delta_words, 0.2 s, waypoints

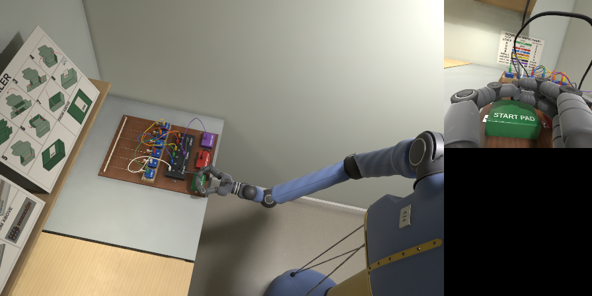R 60 1482 802, -97 -7 23, 23 -13 96, 4, tips 0 -15 158, 15 11 160, -15 13 160. Base. Camera 1557, 10 83 55, 99 -12 0

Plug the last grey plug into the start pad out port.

R left 2 down 2 away 1 close 4t500503498i500497498m500497499 B500500500
